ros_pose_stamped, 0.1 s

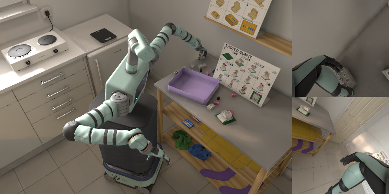R 379 -419 212, 0 0 -100, 99 17 0, 81, tips 13 -10 103, 18 89 104, 3 90 105. L 361 764 24, 0 0 -100, -49 -87 0, 55, tips 13 -5 105, 18 -75 106, 3 -72 105. Base. Camera 611 -1044 1298, -29 66 -70, 93 36 -5
right_pose: {position: {x: 0.3786, y: -0.4185, z: 0.2125}, orientation: {x: -0.644, y: -0.765, z: 0.001, w: 0.000}}
right_gripper: {position: 0.0806}
right_thumb: {thumb_x: 0.0127, thumb_y: -0.0105, thumb_z: 0.1033}
right_index: {index_x: 0.0178, index_y: 0.0891, index_z: 0.1042}
right_middle: {middle_x: 0.0034, middle_y: 0.0897, middle_z: 0.1052}
left_pose: {position: {x: 0.3610, y: 0.7636, z: 0.0235}, orientation: {x: 0.968, y: -0.252, z: -0.001, w: 0.000}}
left_gripper: {position: 0.0555}
left_thumb: {thumb_x: 0.0132, thumb_y: -0.0052, thumb_z: 0.1046}
left_index: {index_x: 0.0179, index_y: -0.0749, index_z: 0.1057}
left_middle: {middle_x: 0.0033, middle_y: -0.0718, middle_z: 0.1054}
base: {forward: 0.0000, left: 0.0000, turn_left: 0.000}

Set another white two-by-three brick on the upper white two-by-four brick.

right_pose: {position: {x: 0.3785, y: -0.4185, z: 0.2125}, orientation: {x: -0.644, y: -0.765, z: 0.001, w: 0.000}}
right_thumb: {thumb_x: 0.0126, thumb_y: -0.0103, thumb_z: 0.1033}
right_index: {index_x: 0.0178, index_y: 0.0890, index_z: 0.1043}
right_middle: {middle_x: 0.0034, middle_y: 0.0896, middle_z: 0.1053}
left_pose: {position: {x: 0.3601, y: 0.7631, z: 0.0204}, orientation: {x: 0.968, y: -0.252, z: -0.001, w: 0.000}}
left_gripper: {position: 0.0483}
left_thumb: {thumb_x: 0.0132, thumb_y: -0.0092, thumb_z: 0.1046}
left_index: {index_x: 0.0180, index_y: -0.0719, index_z: 0.1057}
left_middle: {middle_x: 0.0033, middle_y: -0.0668, middle_z: 0.1054}
base: {forward: 0.0001, left: 0.0001, turn_left: 0.000}
